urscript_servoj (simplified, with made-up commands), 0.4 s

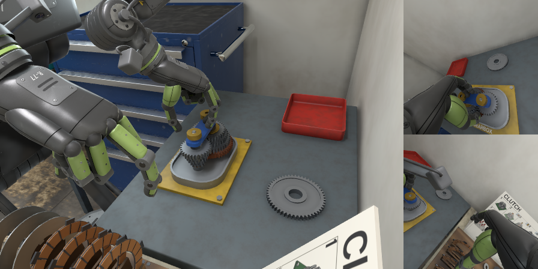R joints 59 64 -61 130 -129 76 -127, 435 -220 190, 0 0 -100, 98 18 0, 96, tips 15 -12 123, 23 106 124, 6 106 125, -10 40 66, -21 39 60. L joints 87 9 -107 105 57 -102 136, 429 17 115, -1 1 -100, -80 -60 0, 43, tips 15 -18 124, 24 -76 125, 7 -75 125, -10 -40 66, -21 -39 60. Torso joints 458. Base. Camera 654 -392 410, -37 73 -57, 91 40 -8
right: servoj([1.0347, 1.1167, -1.0685, 2.2675, -2.2482, 1.3206, -2.2149])
right: rq_move(0)
right: set_thumb([0.015, -0.012, 0.123])
right: set_index([0.023, 0.106, 0.124])
right: set_middle([0.006, 0.106, 0.125])
right: set_ring([-0.010, 0.040, 0.066])
right: set_little([-0.021, 0.039, 0.060])
left: servoj([1.5114, 0.1535, -1.8604, 1.8375, 0.9883, -1.7741, 2.3738])
left: rq_move(141)
left: set_thumb([0.015, -0.018, 0.124])
left: set_index([0.024, -0.076, 0.125])
left: set_middle([0.007, -0.075, 0.125])
left: set_ring([-0.010, -0.040, 0.066])
left: set_little([-0.021, -0.039, 0.060])
set_torso([0.458])
set_base([0.000, 0.000, 0.0000])

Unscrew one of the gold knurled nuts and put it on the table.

right: servoj([1.0336, 1.1227, -1.0673, 2.2762, -2.2487, 1.3201, -2.2113])
right: set_middle([0.005, 0.106, 0.125])
right: set_ring([-0.010, 0.040, 0.067])
right: set_little([-0.021, 0.039, 0.061])
left: servoj([1.5161, 0.2474, -1.8726, 1.9296, 0.9621, -1.7679, 2.3772])
left: rq_move(134)
left: set_thumb([0.015, -0.017, 0.124])
left: set_index([0.024, -0.076, 0.126])
left: set_middle([0.007, -0.080, 0.127])
set_base([0.000, 0.000, 0.0002])
